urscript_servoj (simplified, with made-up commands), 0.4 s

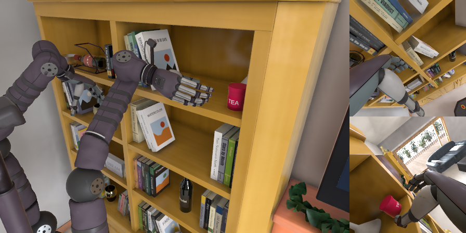R joints 98 -35 106 50 -63 98 138, 479 -240 1709, 78 -54 -31, -57 -82 0, 81, tips 15 -6 140, 21 90 141, 4 90 141, -12 91 136, -27 93 121. L joints -5 -9 42 67 -34 103 28, 343 196 1564, 0 0 -100, -100 0 0, 114, tips 15 24 137, 21 -109 141, 4 -109 140, -13 -110 136, -28 -111 118. Torso joints 580. Camera -112 -594 1934, 71 55 -43, 62 -79 1
right: servoj([1.7137, -0.6043, 1.8515, 0.8794, -1.0951, 1.7153, 2.4116])
right: rq_move(74)
right: set_thumb([0.015, -0.006, 0.140])
right: set_index([0.021, 0.090, 0.141])
right: set_middle([0.004, 0.090, 0.141])
right: set_ring([-0.012, 0.091, 0.136])
right: set_little([-0.027, 0.093, 0.121])
left: servoj([-0.0938, -0.1604, 0.7354, 1.1701, -0.5909, 1.7963, 0.4944])
left: rq_move(0)
left: set_thumb([0.015, 0.024, 0.137])
left: set_index([0.021, -0.109, 0.141])
left: set_middle([0.004, -0.109, 0.140])
left: set_ring([-0.013, -0.110, 0.136])
left: set_little([-0.028, -0.111, 0.118])
set_torso([0.580])

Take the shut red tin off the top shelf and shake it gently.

right: servoj([1.9012, -0.6294, 1.8952, 0.9033, -1.1157, 1.6051, 2.4392])
right: rq_move(81)
right: set_thumb([0.015, -0.005, 0.139])
right: set_index([0.021, 0.089, 0.141])
right: set_middle([0.004, 0.089, 0.141])
right: set_ring([-0.012, 0.090, 0.136])
right: set_little([-0.027, 0.092, 0.121])
left: servoj([-0.0936, -0.1614, 0.7346, 1.1717, -0.5899, 1.7951, 0.4943])
